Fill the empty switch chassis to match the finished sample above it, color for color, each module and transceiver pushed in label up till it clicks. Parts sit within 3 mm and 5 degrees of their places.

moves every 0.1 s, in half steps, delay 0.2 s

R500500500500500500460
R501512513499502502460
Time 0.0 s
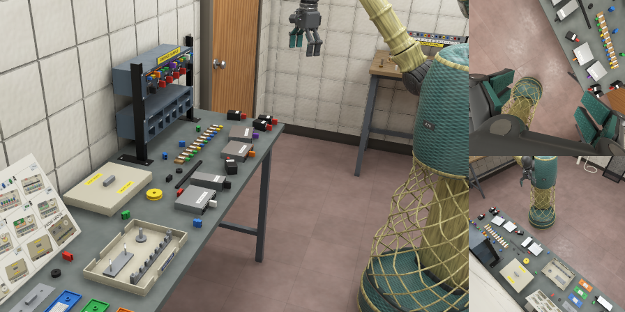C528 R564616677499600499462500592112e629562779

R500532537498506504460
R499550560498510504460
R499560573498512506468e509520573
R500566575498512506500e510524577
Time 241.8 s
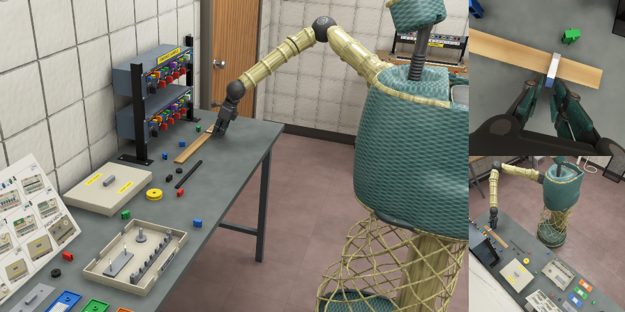C528 R487738763468594512537500593025e603621789

hold
R500500500500500500475
R500500500
hold
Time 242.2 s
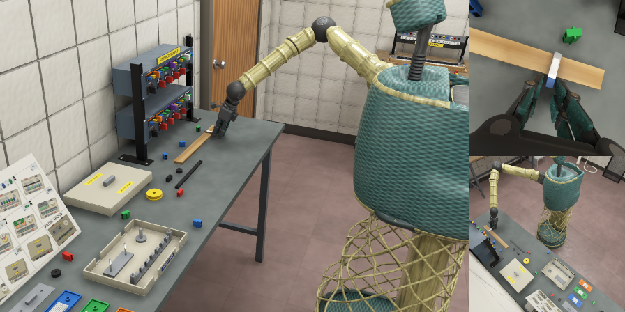C528 R487739763468594512537500593025e602622788

hold
R500496500
R500472500
R500446500
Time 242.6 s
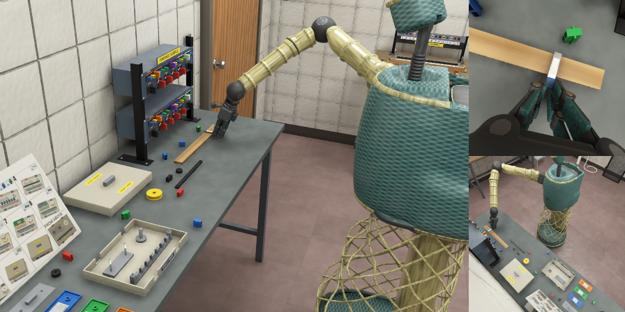C528 R487739763468594512536500593013e602622789

R496428509e524474503
R490424520e526480506
R483432536e521486506
R479442547e517494507
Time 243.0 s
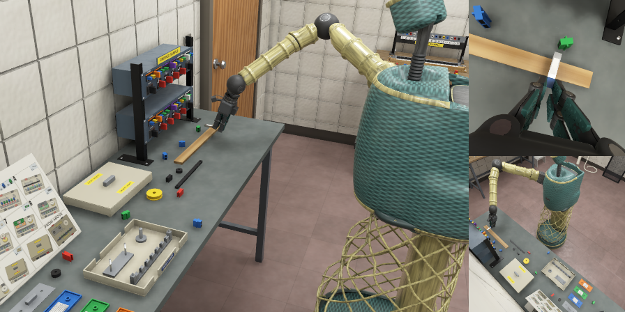C528 R487729764468594513537500593013e606617789

R476446553500498500500
R475448557
R470448559
R466450557
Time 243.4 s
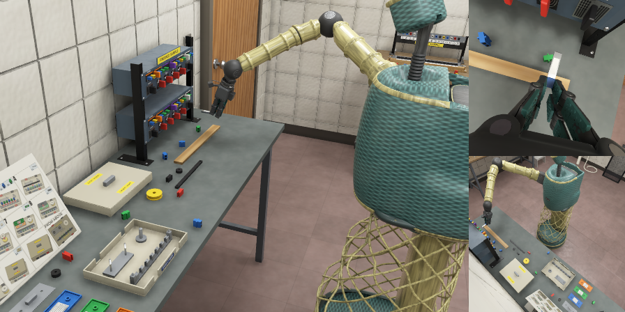C528 R483716774468594512536500593013e610616790

R462460551e486508497
R461470543e481512494
R466480531502498501500
R472486521
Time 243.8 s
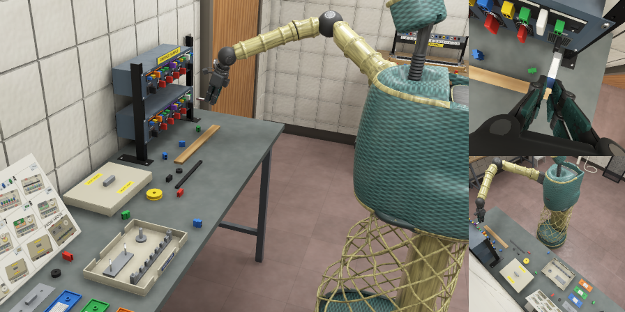C528 R476705786469594512536500593013e608616790

R481492510
R488496504
hold
hold
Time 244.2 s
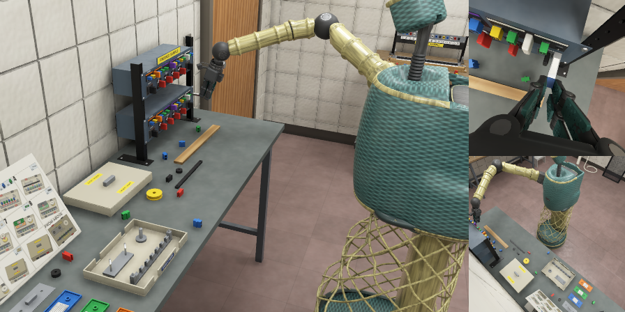C528 R470702791469594512535500594013e604618788

hold
R493500501
R488502504
R485502505
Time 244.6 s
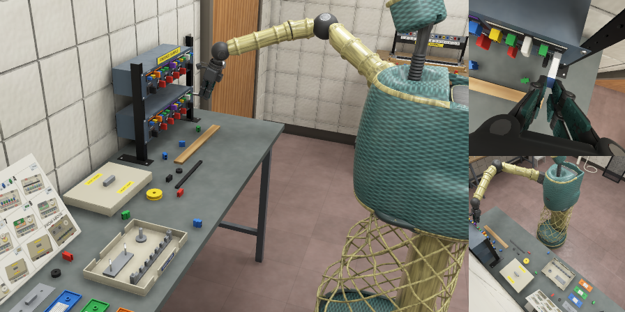C528 R469702792468594512535500594013e603618788

R485500505
R481498505499500502500
R479500504
R486500503
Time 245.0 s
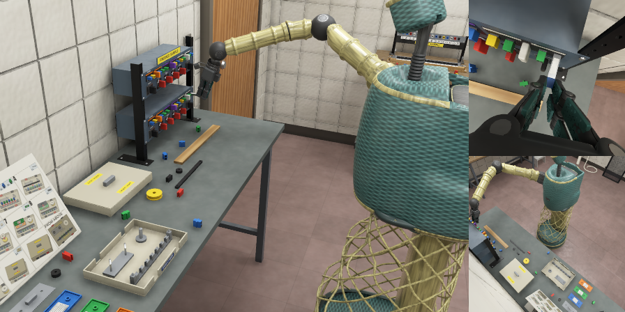C528 R466702793468594512535500594013e601619787

hold
hold
R500498500500500500510
R500498500500500500506
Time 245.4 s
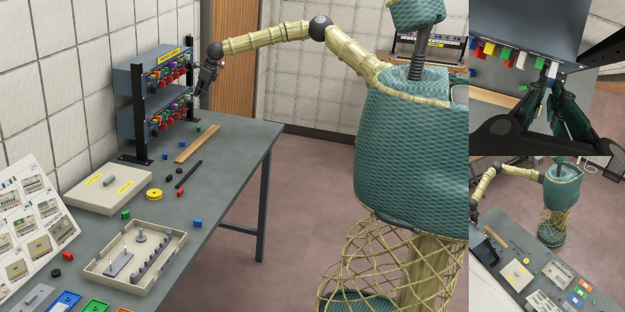C528 R463703794468594512535500594013e598620785

hold
hold
R503500499
R509502495
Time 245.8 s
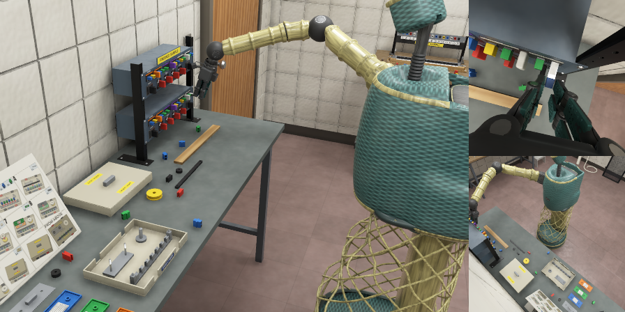C528 R463703794468594511535501594019e598620785

R516502492e515500510
R521502491
R521504491501502503500
R514502493
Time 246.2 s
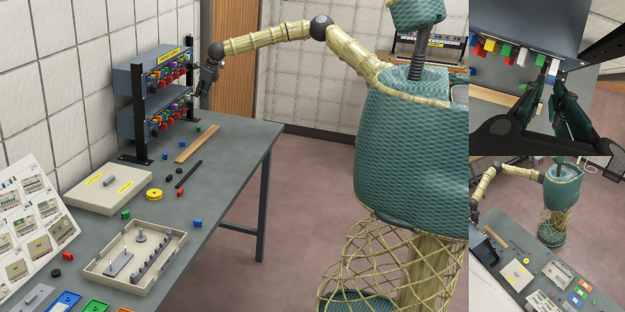C528 R465703793468594512535500594019e600620787

R506500496500500500500
hold
hold
hold
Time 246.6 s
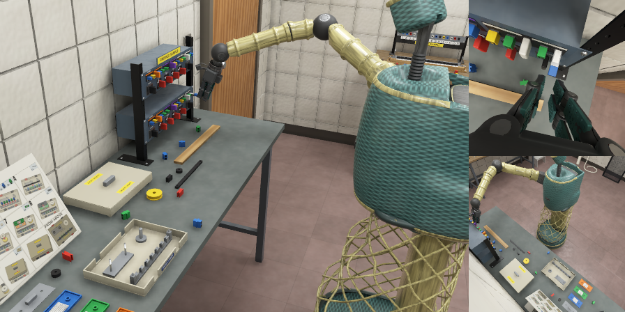C528 R468704792467593512535500594019e603619788

R501498498500500500482
hold
hold
hold
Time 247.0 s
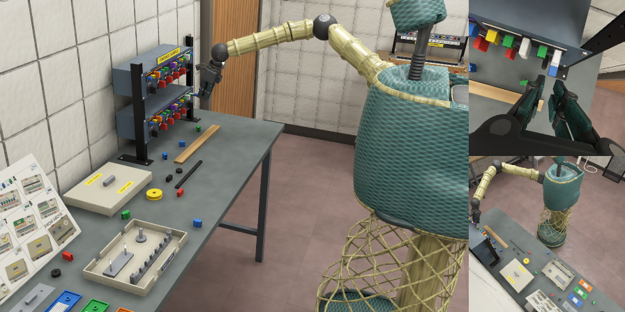C528 R468704792467594512535500594019e603619788

R496500500
R488498502
R478498506
R468498511
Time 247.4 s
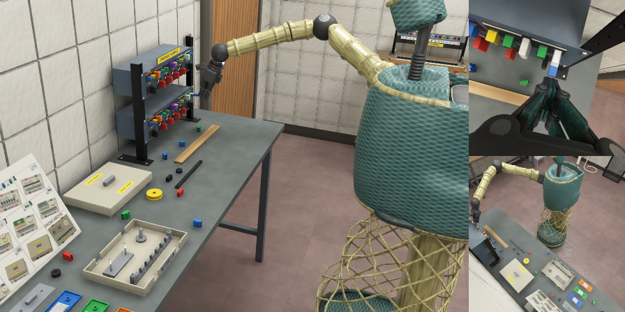C528 R467704792467594512535500594000e603619788

R465500512
R468500511
R475500509e478518491
R469500513
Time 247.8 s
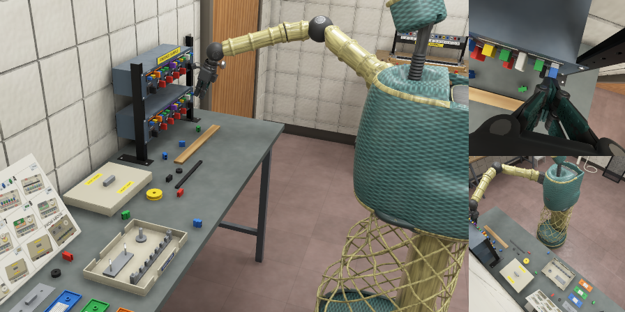C528 R461703794467594512535501594000e597621785

R468500515
hold
R467502512
hold
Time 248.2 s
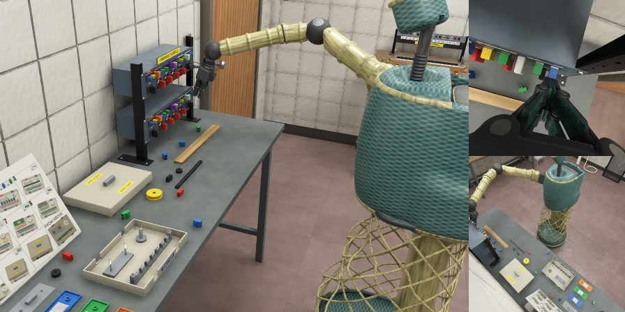C528 R461703795470595510535501594000e594623784

hold
R485502505
R505502498
R528498485
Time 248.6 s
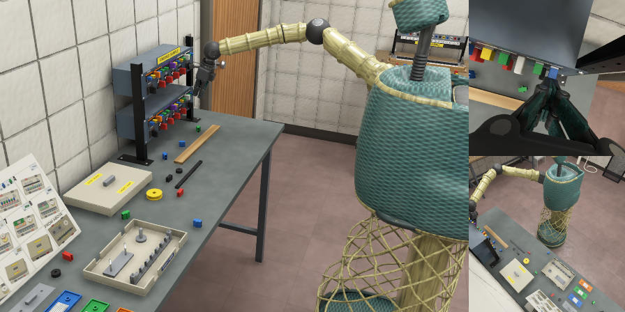C528 R461703795470595511535500594000e594623783

R548494472501500503540e547478521
R554482457501500503540e548474520
R548476446501500503540e540470512
R539474440501500503540
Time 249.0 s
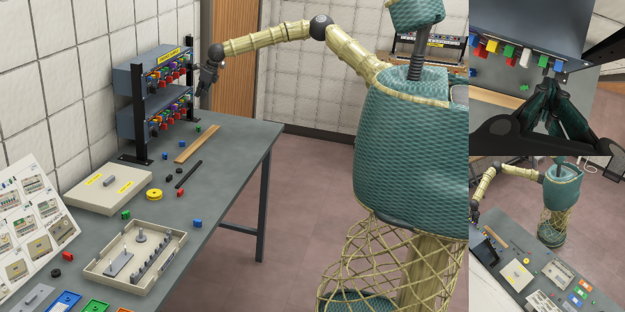C528 R465703791467593512535500594003e601618787

R533476440501500503540
R530476443501500503540
R526476446501500503533
R522480455
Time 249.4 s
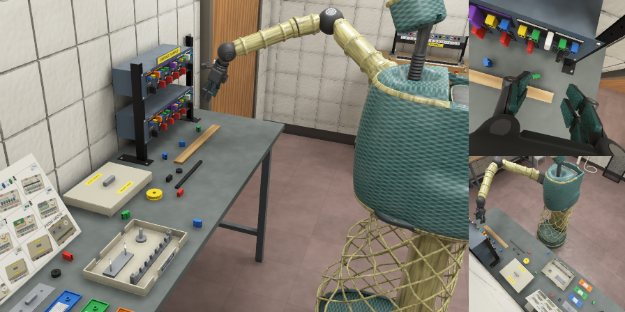C528 R474699781464592514535500594067e610611788

R516486466e513490501
R511492479500498500500
R507496488
hold
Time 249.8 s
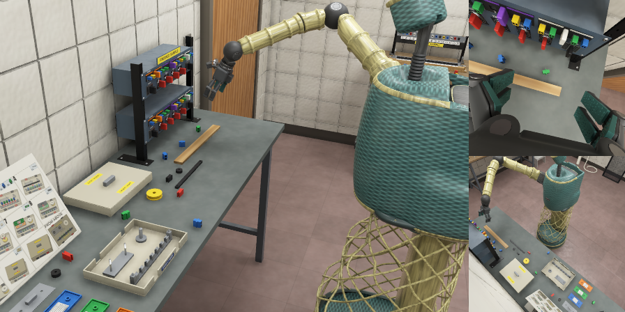C528 R480694770462591515536500593112e613606787

hold
hold
hold
hold
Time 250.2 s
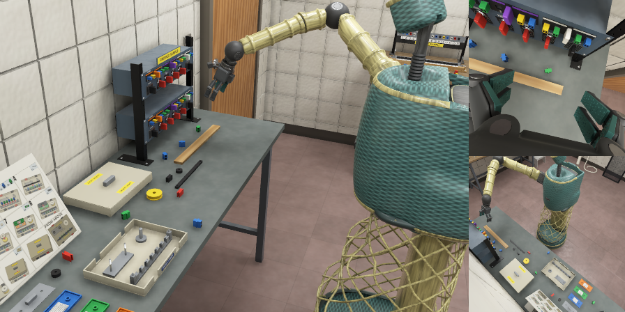C528 R480693769462591514535500594112e614606788

hold
hold
hold
hold
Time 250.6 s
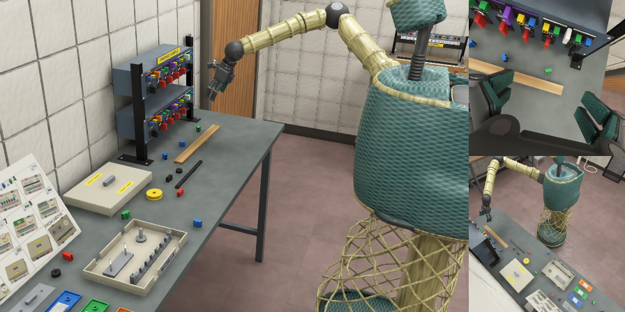C528 R480693769462591514535500594112e614606788

hold
hold
hold
hold
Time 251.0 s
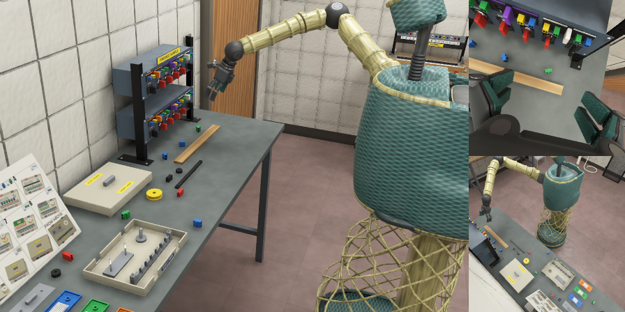C528 R480693769462592514535500594112e614606788

done
